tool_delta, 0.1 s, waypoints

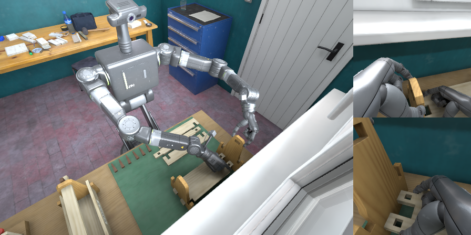R 254 827 411, 49 80 35, 59 0 -81, 62, tips 16 -6 125, 15 98 126, 6 45 63, -10 43 56, -22 42 51. L 309 678 454, -52 75 -40, -61 1 80, 34, tips 16 -14 124, 16 -83 125, 6 -45 63, -10 -43 56, -22 -42 51. Base. Camera 880, 1 75 66, 100 -1 0

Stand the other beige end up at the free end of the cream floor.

R481475461500501500499t500500500i500501500m500500500r500500501l500500500 L499500501500501500485t500479496i501521497m500500500r500500500l501501501 B500500500
